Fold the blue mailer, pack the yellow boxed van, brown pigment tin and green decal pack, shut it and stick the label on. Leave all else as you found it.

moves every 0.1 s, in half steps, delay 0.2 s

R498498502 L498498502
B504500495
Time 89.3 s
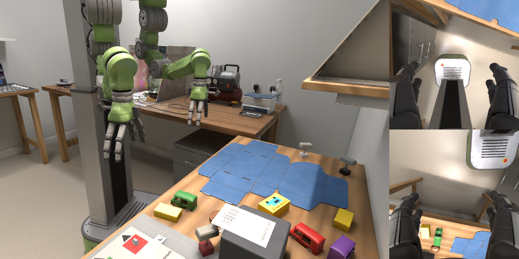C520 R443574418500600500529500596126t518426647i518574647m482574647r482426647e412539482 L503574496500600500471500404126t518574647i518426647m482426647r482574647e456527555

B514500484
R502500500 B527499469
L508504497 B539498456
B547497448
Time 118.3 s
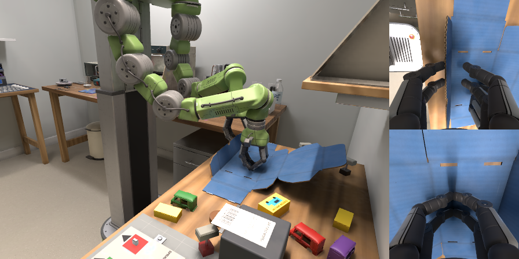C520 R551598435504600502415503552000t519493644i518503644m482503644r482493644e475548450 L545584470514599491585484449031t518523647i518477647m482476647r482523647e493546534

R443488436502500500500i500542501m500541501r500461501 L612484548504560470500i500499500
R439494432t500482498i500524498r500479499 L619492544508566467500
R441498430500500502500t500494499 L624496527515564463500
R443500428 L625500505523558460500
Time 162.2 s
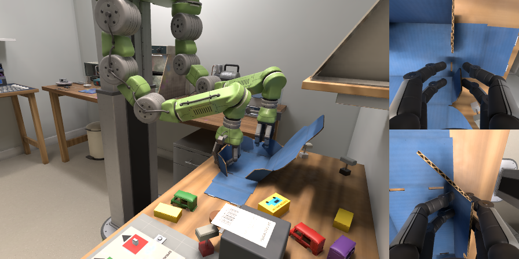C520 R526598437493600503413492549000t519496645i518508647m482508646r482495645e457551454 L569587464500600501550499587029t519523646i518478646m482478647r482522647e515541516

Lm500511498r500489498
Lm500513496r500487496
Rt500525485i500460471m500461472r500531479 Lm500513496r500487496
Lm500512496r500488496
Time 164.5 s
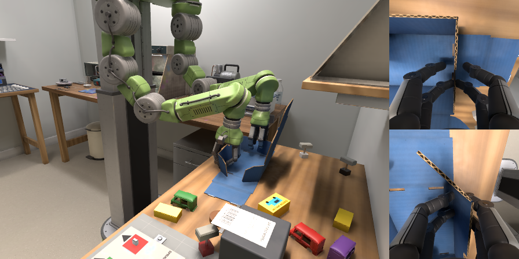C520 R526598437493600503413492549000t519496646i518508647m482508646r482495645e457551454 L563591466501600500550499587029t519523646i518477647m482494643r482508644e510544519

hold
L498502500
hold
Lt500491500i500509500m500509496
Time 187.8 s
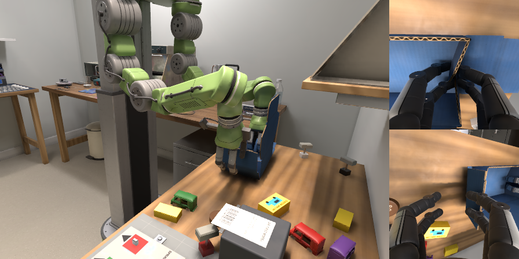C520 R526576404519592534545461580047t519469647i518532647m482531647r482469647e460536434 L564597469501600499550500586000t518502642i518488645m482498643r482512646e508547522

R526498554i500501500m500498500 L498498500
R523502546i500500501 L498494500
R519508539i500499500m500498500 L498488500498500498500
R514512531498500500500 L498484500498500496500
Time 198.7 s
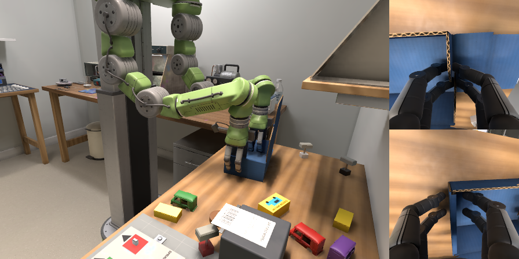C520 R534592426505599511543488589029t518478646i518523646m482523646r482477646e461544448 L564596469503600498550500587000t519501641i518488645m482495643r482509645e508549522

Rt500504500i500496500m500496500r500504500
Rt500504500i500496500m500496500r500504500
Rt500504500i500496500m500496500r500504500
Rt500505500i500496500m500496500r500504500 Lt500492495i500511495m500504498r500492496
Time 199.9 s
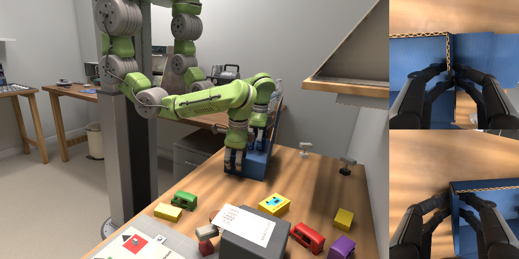C520 R533592425507598516543482588011t518484647i518511647m482511647r482486647e460545447 L564592469503600498549500587003t519504642i518485646m482494643r482513646e508547522

R496500494516500493500t500524486i500465476m500464475r500538475 L509432541489494509500t500523503i500481501m500477503r500518501
R496498496516500493500t500523488i500466477r500537476 L525436568481498511500t500522501i500481500m500478501r500519500
R496498496512500495500 L534444584473500514500t500518501i500483500m500481501r500518500
R496498498508500495500 L541452589467500516500t500512500i500490500
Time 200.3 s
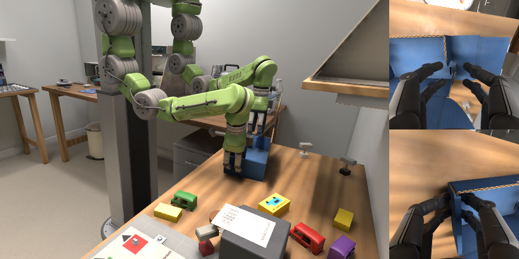C520 R533593424512596526542471586003t518488644i518508645m482509646r482490646e459546445 L563577473499600495544505590042t519527646i518469647m482473646r482528647e509541524

L546466587461500519500i500496500m500493500
L546484579459500521500
L530518548473500514500
L509542515
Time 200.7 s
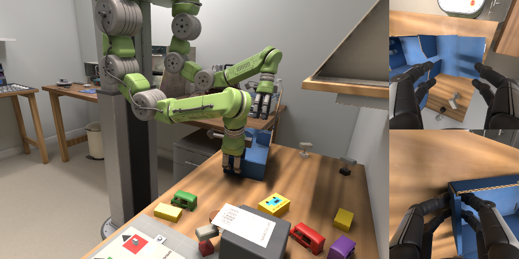C520 R532592423515594532541465584003t518489645i518508645m482509646r482490646e458546444 L572566491486595470542533585076t519546647i518454647m482455647r482545647e513535533

R498500500502500500500 L498534500500500500500
hold
hold
R498498500
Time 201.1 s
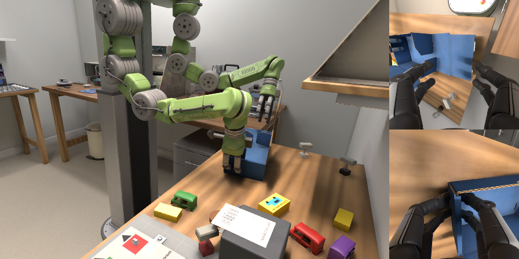C520 R533593423515593532541464584003t518489645i518508645m482509646r482490646e458546444 L576572497480589459539546580076t519546647i518454647m482454647r482546647e516538537

L498504500
L498528500
L498554500
L500564500
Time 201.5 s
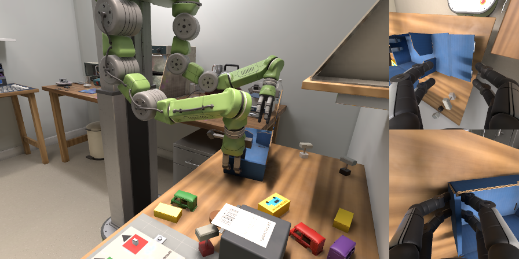C520 R532593423515593532541464584003t518489645i518508645m482509646r482490646e458546444 L576572497480589459539545580076t519546647i518454647m482454647r482546647e516538537

L498560498
L491542487
L486524475
L486508473
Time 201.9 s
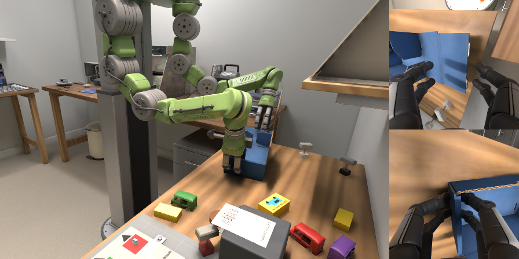C520 R533593423515593532541464584003t518489645i518508645m482509646r482490646e458546444 L576585496480589459539545580076t519546647i518454647m482454647r482546647e515545537

L486498475
R498498500 L489486481
L491474489
R498498502498500500500 L493470490
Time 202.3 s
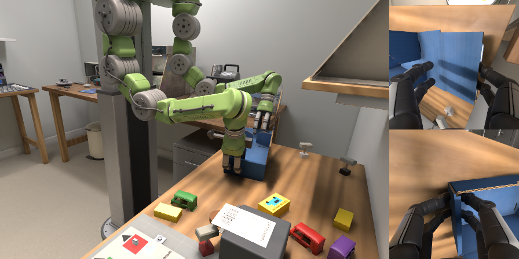C520 R532593423515593532541464584003t518489645i518508645m482509646r482490646e458546444 L573588491480589460539545580076t519546647i518454647m482454647r482546647e513548536

R500498502494500502500 L493470490
R500498504490500503500 L493472490
R500496506488500505500 L491474489
R501498508486500507500 L491476485
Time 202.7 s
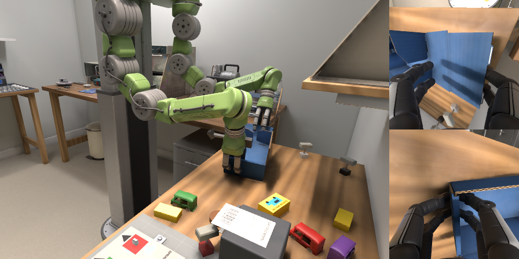C520 R533593423514594531541466585003t518488645i518508645m482509645r482490646e459546444 L572583488481589460539545580077t519546646i518454647m482454647r482546647e513546535

R503498508484500507500 L491478481
R503498508482500507500i500468479m500466478r500537475 L486482477r500499500
R503498510482500507500 L484482473
R501498510482500507500 L484482471
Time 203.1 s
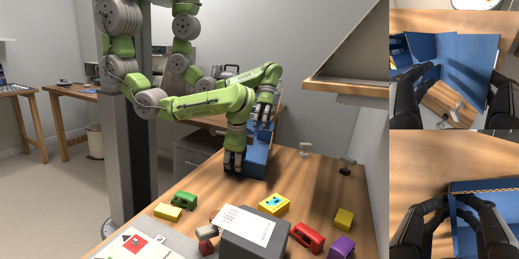C520 R533593424509597521543477587003t518488645i518507644m482508645r482489646e459545446 L571578485480589459539545580077t519546646i518454647m482454647r482547647e513545534

R501498508484500507500 L484480469
R503498508488500505500 L481476463r500498500
R502498506492500503500i500470480m500468479r500538474 L477472456498500500500t500498500i500501500m500501500
R500498506494498502500 L474472452t500494500i500507500m500507500r500491500
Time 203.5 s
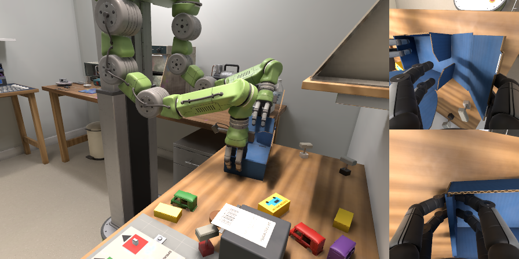C520 R533593426503600508544491589003t518487646i518506644m482507644r482489646e461545449 L568574479481589460539545580078t519547646i518454647m482454647r482548647e513544532

R500498504494498502500t501525486i500471482m500469480r500539473 L477478454t500490500i500513499m500512499r500486500
L477484458t500493500i500510499m500510499r500489500
L479490463t500493499i500507499m500507499r500491499
L488494479t500495500i500504500m500504500r500493500
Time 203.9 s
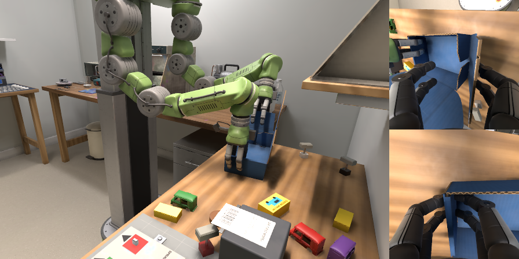C520 R534593426501600503544497590003t518487646i518506644m482507644r482488647e462544450 L563568469481589459539545580067t519543646i518460647m482460647r482543647e513543528

L493496492t500496500r500495500
Lt500497500
Lm500501500r500497500
L501498508t500496500i500503500m500503500r500494500
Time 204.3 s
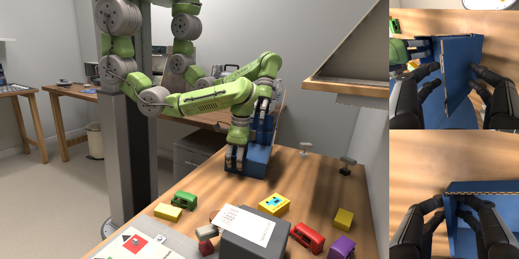C520 R534593426501600503543497590003t519487646i518506644m482507644r482488647e462544450 L560567464481589459539545580052t519535646i518467646m482467646r482536647e513544526

Rm500470481r500540472 L514490533502500498500t500494500i500507499m500507499r500491499
L529482562506500498500t500493499i500508499m500508499r500490498
L534480578508500497500t500494499i500508499m500508499r500491498
L534488582508500497500t500502501i500496501m500496501r500502501
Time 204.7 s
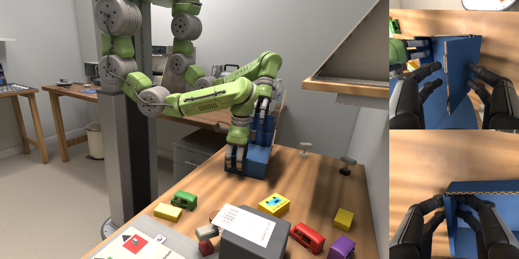C520 R534593426501600503544497590003t519487646i518506644m482507644r482488647e462544450 L562566467481589460539545580045t519531646i518470646m482470646r482532647e513543527

L534504580508500495500
R498500500 L534518578508500495500
L529522566508500495500
L515512535506500498500
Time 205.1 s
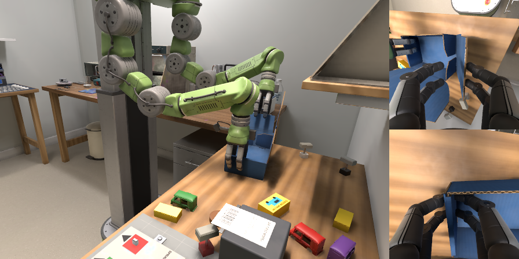C520 R534593426501600503544497590003t519487646i518506644m482507644r482488647e462544450 L570565484483592464540540582042t519530647i518472646m482472646r482529646e514536532

L503502510
hold
hold
L510510525502500500500
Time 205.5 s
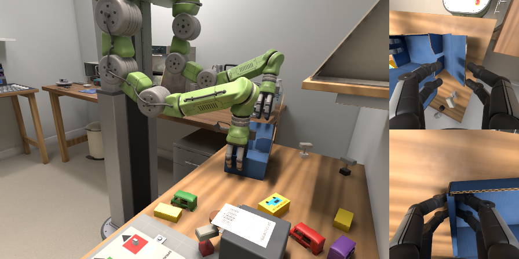C520 R534593426501600502543498590003t519487646i518506644m482508645r482489646e462544450 L574568493485593467541536584045t519531647i518470646m482469646r482531647e514535534

Re502502500 L522520551506500498500e505486512
Re502504498 L526524560508500497500e505482514
Rt500525485i500471482m500469481r500540471 L524522556506500498500e509492511
L512512533504500498500e508500505
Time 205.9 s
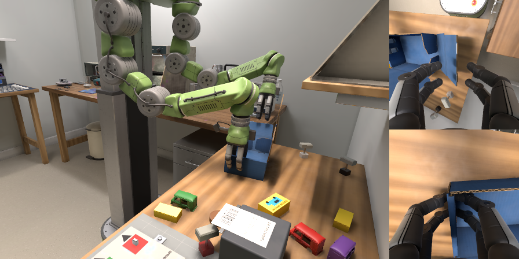C520 R534593426501600502543497590003t519487645i518506644m482508645r482489646e462545450 L577570498485594469541534584045t519531647i518470646m482469646r482531647e515534535

L503502510e504502502
L498498500e502500500
Le502500500
hold
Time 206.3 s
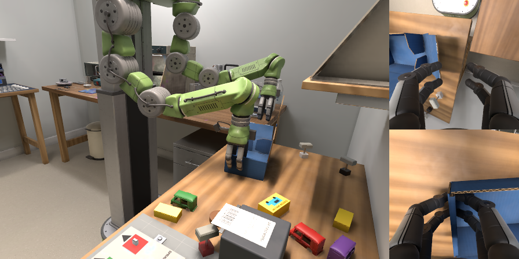C520 R534593426501600502543498590003t518488645i518507644m482508645r482489646e462545450 L581573506486595472542531585045t519531647i518470646m482469646r482531647e516533537

hold
hold
L496498498
hold
hold
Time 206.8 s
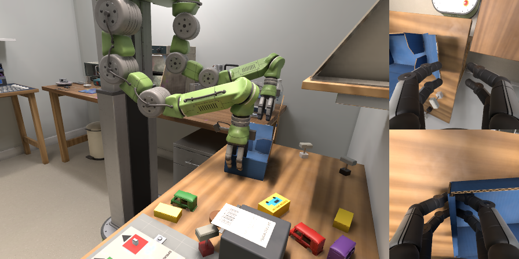C520 R534593426501600502543497590003t518488645i518507644m482508645r482489646e462545450 L581573506486595472542531585045t519531647i518470646m482469646r482531647e516533537

hold
L489528511500496498500
L479554516500492498500
L476550498498494500500
L480528471496498502500
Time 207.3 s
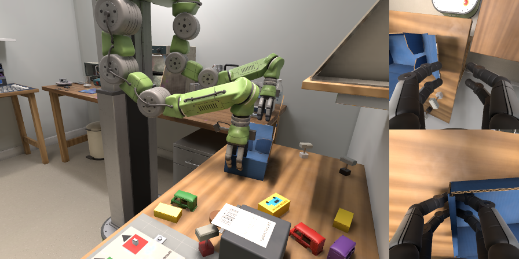C520 R534593426501600502543497590003t518488645i518507644m482508645r482489646e462545450 L580576506487595472541531586045t519531647i518470646m482469646r482531647e514535537

L479498453494500502500
Ri501471483m501470482 L472480440492500505500i500494502
L467476434492500505500i500490503m500491503
L471472436494500502500i500492502m500493502
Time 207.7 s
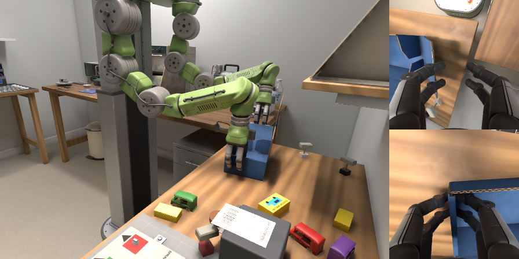C520 R534593426501600502544498590003t518488645i518507644m482508645r482489646e462545450 L576581503487594468538534586038t519531647i518477644m482476645r482531647e511540537

L471474438494500502500
L472480440i500497500m500500499
L474488444m500502499
L476496446498500500500
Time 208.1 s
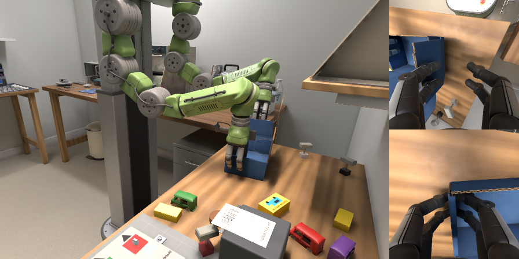C520 R534593426501600502544497590003t518488645i518507645m482508645r482489646e462545450 L569576488485592464537539584047t519531647i518467647m482467648r482531647e509541535

L476504450i500500499
Ri501470482m501469482r501540470e502502500 L479512453500500500500e495504488
L481520459504500498500
L481526463506500498500i500498501
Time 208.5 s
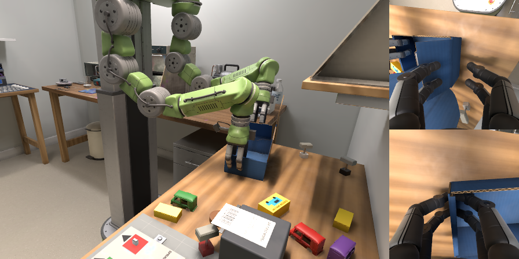C520 R534593426501600503543497590003t518488645i518507645m482508645r482489646e462545450 L564575476484592463537540584047t519531647i518467647m482469647r482531647e508543532

L486534471512500495500i500498501
L488540479518500493500m500498501
L493542486523500488500
L496542494529500486500i500501500
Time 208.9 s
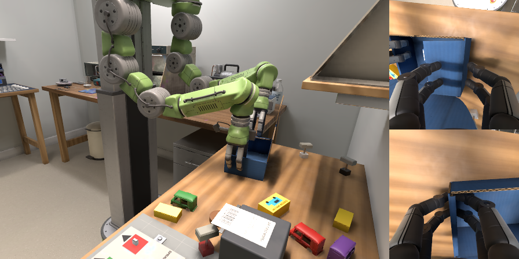C520 R534593426501600502544497590003t518488645i518507645m482508645r482489646e462545450 L561581469486594469538534586046t519531647i518468646m482471646r482531647e507544529

L496540498533500488500m500498500
L498536498531500488500
L498520500517500491500i500501500
L498506502
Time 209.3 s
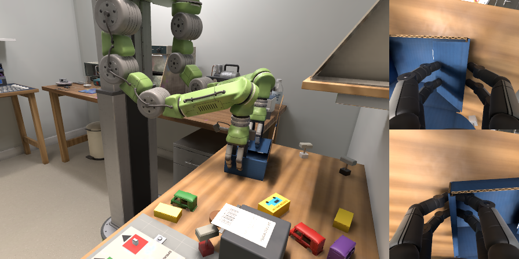C520 R534593426501600503544497590003t518488645i518507645m482508645r482489646e462545450 L560590467495599489540512591047t519531647i518468647m482468647r482531647e507544524

Li500501500m500501500
hold
L500500502502500500500t500497500m500500501r500497500
L502502500504502498500t500494500i500501500m500499500r500495500
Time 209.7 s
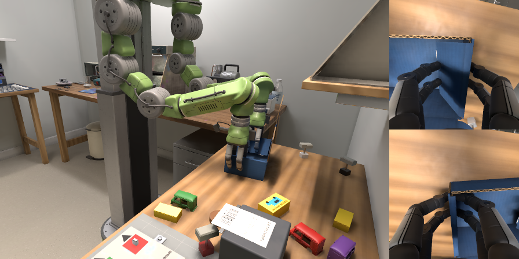C520 R534593426501600503544497590003t518488645i518507645m482508645r482489646e462545450 L560593467499600497540504591047t519531647i518468647m482467647r482531647e507544523

L504502498506502498500i500501500m500500499r500494500
L502502500506502498500t500499500i500500501r500495500
L500500502t500494498i500508498m500508498r500493498
L502500506t500483494i500524493m500524494r500478492
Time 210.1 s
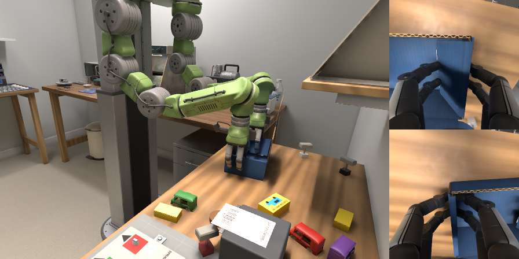C520 R534593426501600503544497590003t518488645i518507645m482508645r482489646e462545450 L561593467500600499541501591043t519527647i518468647m482467647r482527647e507544522

L503500510t500474490i500538485m500536487r500465484
L501498508t500475489i500535484m500533486r500465482
L500496506i500523490m500521491r500470485
Ri501470482m501470482r501541469 L500498506i500519491r500472485
